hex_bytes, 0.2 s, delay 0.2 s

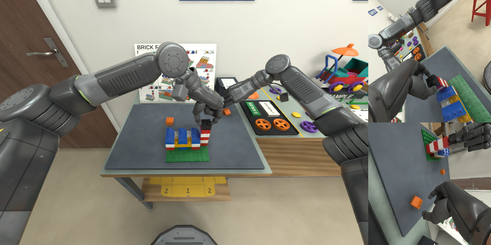R 217 363 474, -16 86 48, -88 9 -46, 23, tips 15 20 124, 15 74 125, 6 43 74, -10 41 66, -22 39 60. L 75 298 291, 0 100 0, -100 0 -2, 15, tips 16 -26 124, 16 -68 125, 6 -45 62, -10 -42 56, -22 -41 51. Base. Head 0 34. Camera 435, 0 72 70, 100 0 0

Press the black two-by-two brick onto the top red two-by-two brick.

800800800800800800C0C80080080080080080080080080080080080080080080080380C844800800800FFF8067C67E680A8357E6800800800800800800800800800800800800800800
